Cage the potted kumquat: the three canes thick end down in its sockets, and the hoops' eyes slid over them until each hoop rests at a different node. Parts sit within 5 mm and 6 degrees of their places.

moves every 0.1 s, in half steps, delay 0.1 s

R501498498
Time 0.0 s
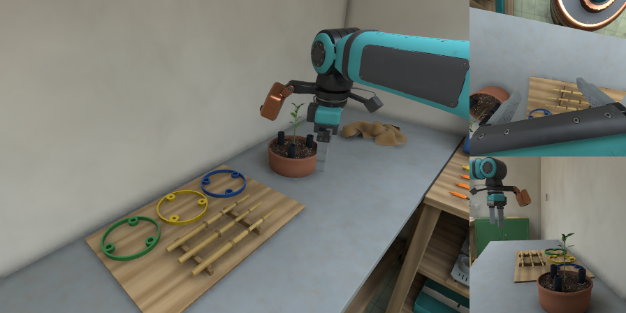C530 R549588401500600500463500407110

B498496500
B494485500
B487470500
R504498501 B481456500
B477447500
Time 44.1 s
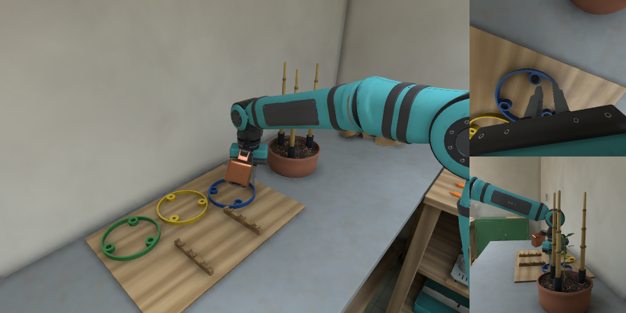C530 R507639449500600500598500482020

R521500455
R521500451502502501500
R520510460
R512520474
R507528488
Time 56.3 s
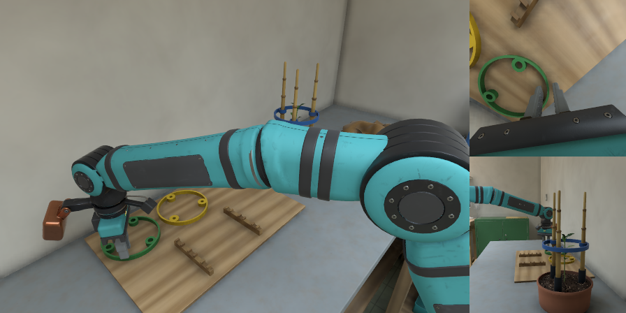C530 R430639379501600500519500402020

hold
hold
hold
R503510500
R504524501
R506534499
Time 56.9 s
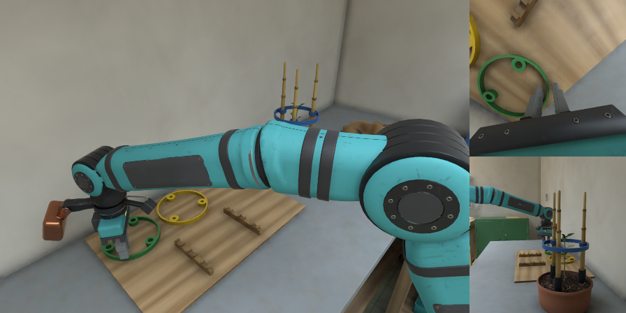C530 R430640379500600500519500402020

R504532501
R503520500
hold
R503502500
R503498500500498500480
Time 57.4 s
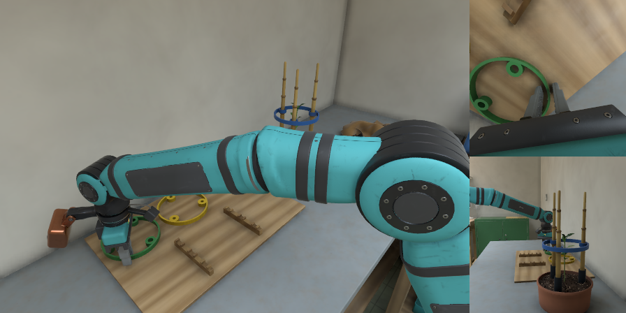C530 R430645379500600500519500402020

hold
R501498498
hold
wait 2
R501484498
R504470501
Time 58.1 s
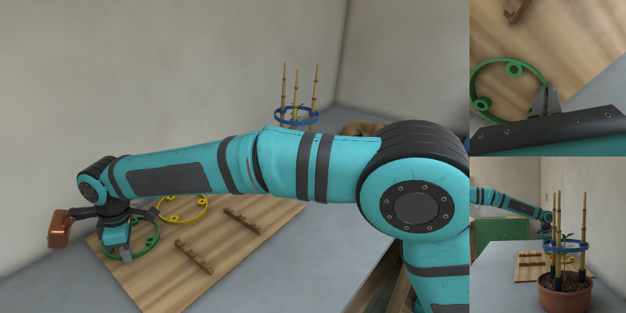C530 R430645379501600500520500402004

R513448510
R529434521
R549418539
R566408552
R579402561
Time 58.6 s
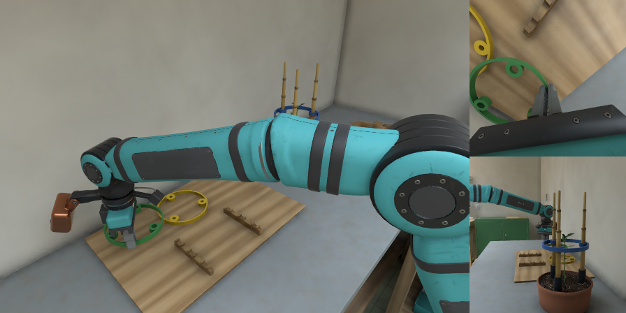C530 R435634383500600500520500402004

R584400565500496500500
R587402564500492500500
R588402563500486500500
R591404562501484498500
R594404562501482498500
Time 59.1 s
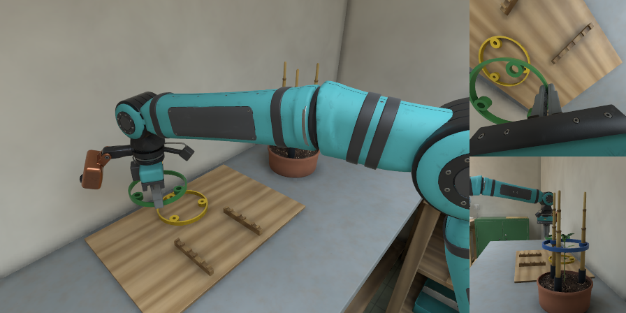C530 R452614396500600499525500403004

R595406560501480498500
R596406559500480500500
R597406557500480500500
R598408556501482498500
R598406553501482498500
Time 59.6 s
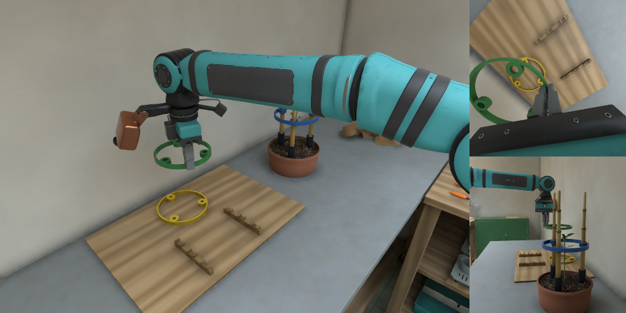C530 R471595409500600499538499408004

R599408554501480498500
R601410552501480498500
R602410551501480498500
R604410547501482498500
R604412547501482498500
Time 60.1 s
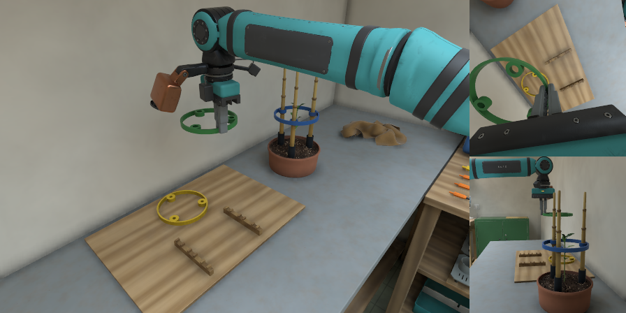C530 R492577421500600500551500414004

R609414548500480500500
R609416548500480500500
R611420548501482498500
R613424549501484498500
R614430555501486498500
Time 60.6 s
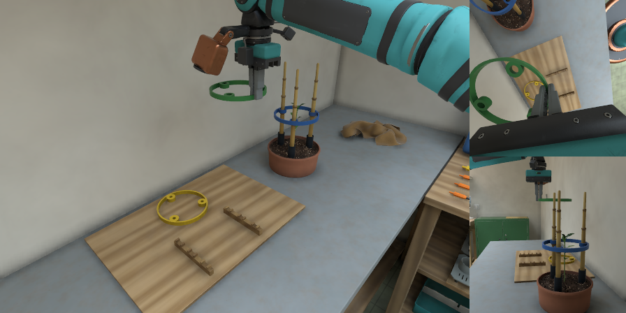C530 R514560431500600500562500422004

R615436560501490498500
R614446567
R614456575501498498500
R610468584
R605476593
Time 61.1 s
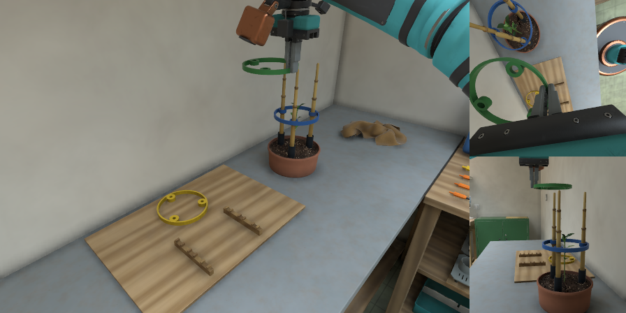C530 R539548447500600500567500426004

R598486603
R592494608
R583502606
R570506597
R552510574
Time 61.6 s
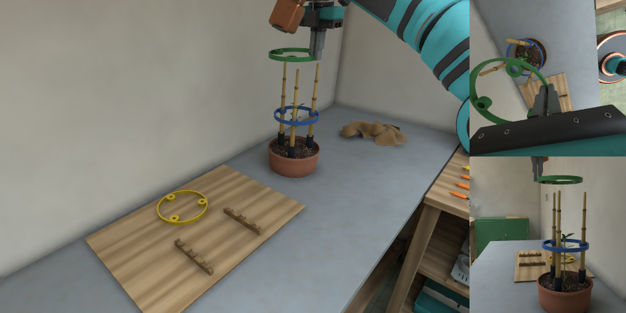C530 R556547467500600500567500426004

R535512551
R518518526
R508522509
R503518500
hold
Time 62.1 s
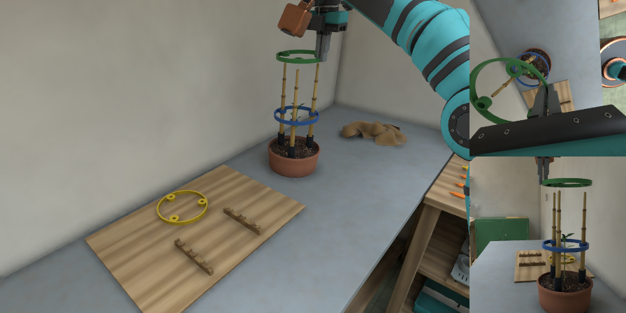C530 R562551476501600500567500425004

hold
hold
R500506497
R500516497
R501526496
R501532496
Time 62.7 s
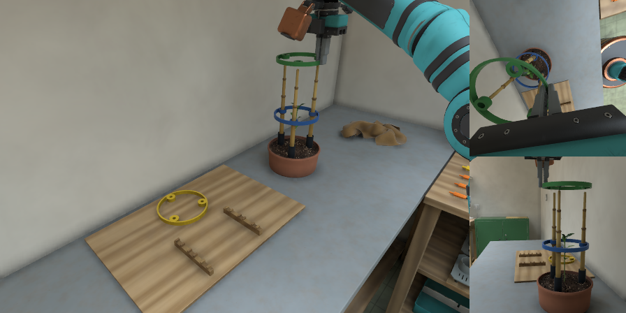C530 R562553476501600500567500425004

R502542497
R501556498
R501566498
R501570496
R501572496
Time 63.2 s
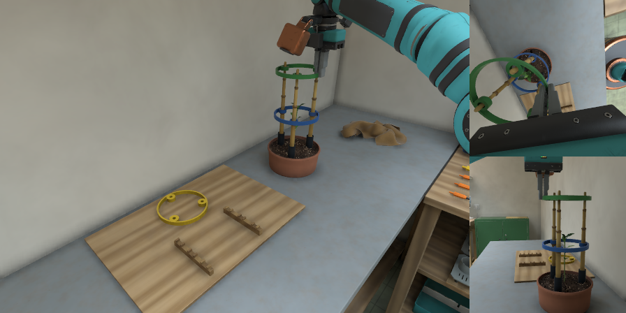C530 R562563476501600500567500425004

R501574496
R501572498
R502568497
R502554497
R501538496
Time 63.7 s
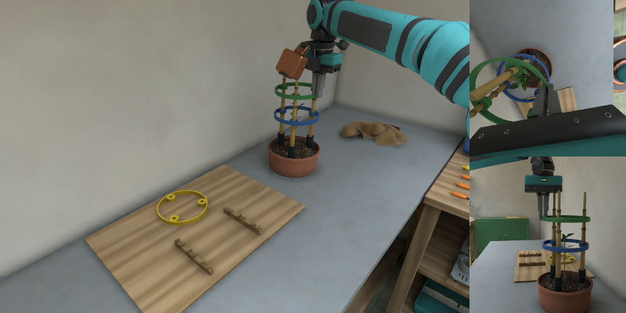C530 R562578476501600500567500425004

R500518497
hold
hold
hold
R501498498500502500516
hold
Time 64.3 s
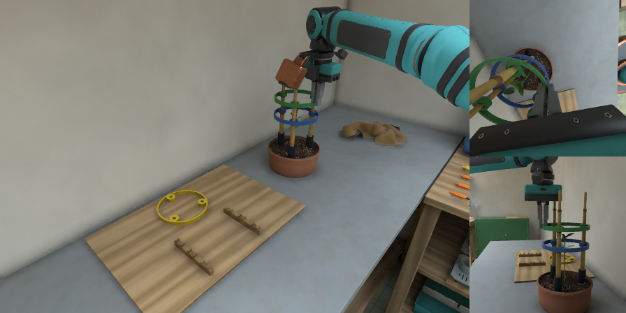C530 R562584475501600500567500425004

hold
hold
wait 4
R502484497
R501468496
R500442490
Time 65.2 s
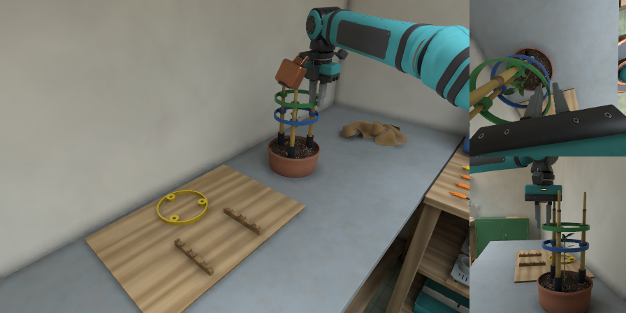C530 R562583476501600500566500425020

R494424481
R485422464
R470432443
R448456422
R428480409
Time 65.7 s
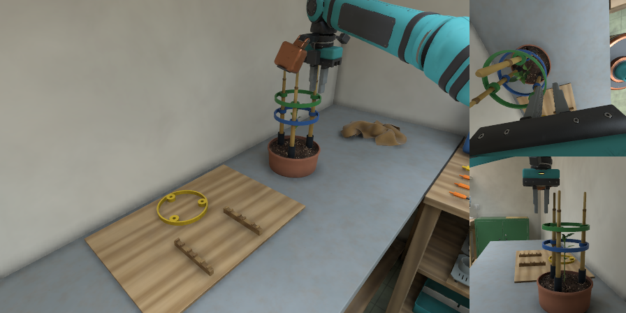C530 R559571471501600500566500425020

R410508403500502500500
R399528408499506502500
R394544414499508502500
R392552420499510502500
R392558425502510501500
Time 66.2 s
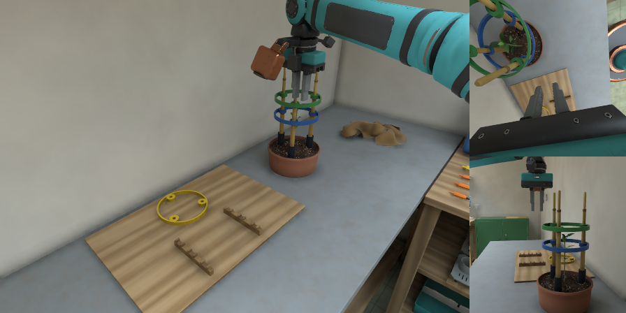C530 R542572453501600500564500423020

R389562428500510503500
R390568433500510503500
R389570438499510502500
R390574441499508502500
R389576442499508502500
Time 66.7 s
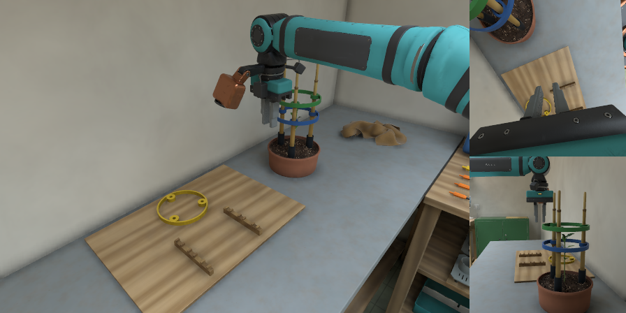C530 R519586439501600501558500419020

R390578443
R391580446499504502500
R392582447
R393584450
R395586450
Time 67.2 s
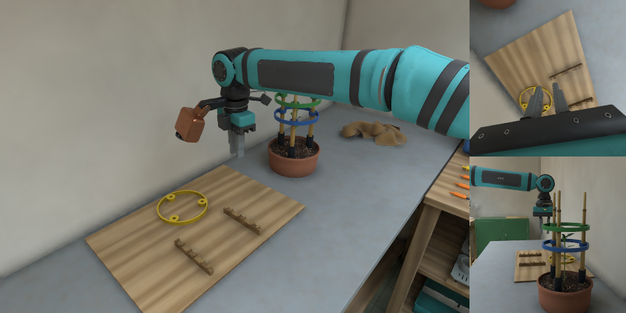C530 R496602428501600500555500417020

R397590451
R401594452
R407598451
R420600453
R437598458
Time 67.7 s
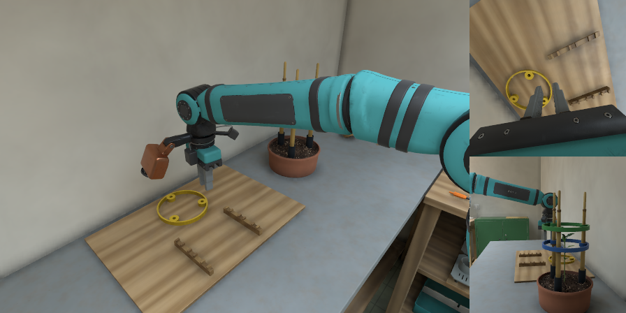C530 R475622418501600500555499416020

R460582470
R480562483
R495534494
hold
R501502498
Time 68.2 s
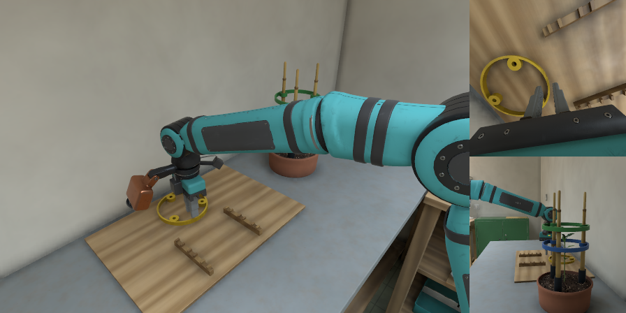C530 R466639412500600500555499417020

hold
hold
R501510498
R501522498
R501532498
R501530498
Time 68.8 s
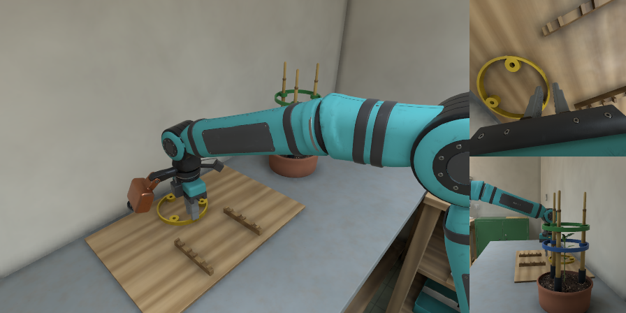C530 R466640412500600500555500417020

R504520498
hold
R501502498
R501498498500500500480
hold
